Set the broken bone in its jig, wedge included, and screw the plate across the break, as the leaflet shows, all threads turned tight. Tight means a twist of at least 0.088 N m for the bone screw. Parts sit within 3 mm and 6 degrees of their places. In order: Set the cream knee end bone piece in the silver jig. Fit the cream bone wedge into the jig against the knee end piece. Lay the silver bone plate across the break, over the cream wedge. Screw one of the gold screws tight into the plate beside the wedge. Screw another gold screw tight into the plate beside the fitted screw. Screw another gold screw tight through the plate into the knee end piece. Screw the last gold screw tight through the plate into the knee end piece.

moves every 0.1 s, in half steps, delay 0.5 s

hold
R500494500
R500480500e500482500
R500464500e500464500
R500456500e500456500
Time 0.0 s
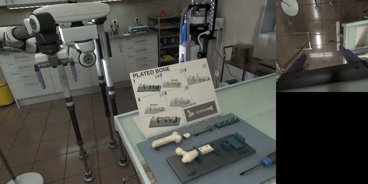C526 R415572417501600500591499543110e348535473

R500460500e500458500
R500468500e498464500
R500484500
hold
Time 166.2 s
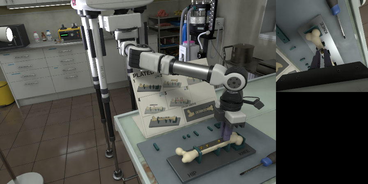C526 R570621380500600500518500402012e498555434

R500500500500386500500
R500500500500388500500
R500500500500396500500
R500500500500434500500
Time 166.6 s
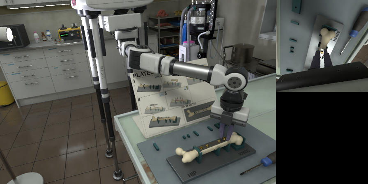C526 R569621380500600501590501457012e498556434

R500500500500474500500
hold
hold
hold
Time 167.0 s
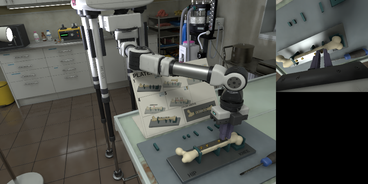C526 R570621380500600500596500528012e498557433

R500500498500500500488
hold
hold
hold
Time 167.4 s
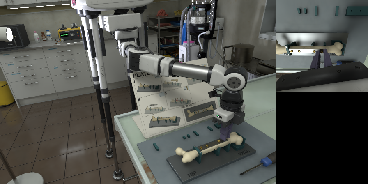C526 R569621380500600500583500556012e497557433

hold
hold
R500500500500508500500
R500500500500548500500
R500500500500588500500
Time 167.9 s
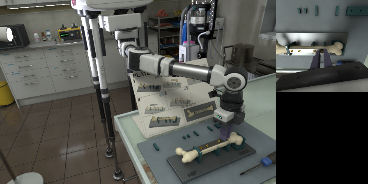C526 R569621379500600500583500556008e497557433

R500500500500608500500
R500500500500612500500
R500500500500614500500
R500500500500614500500
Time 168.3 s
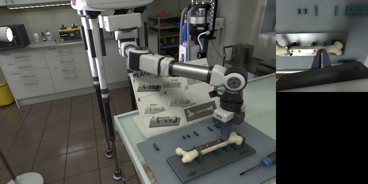C526 R569621379500600500586500550007e497557433

R502500500500612500500
R502500500500612500500
R502500500498614500500
R502500500498614498500
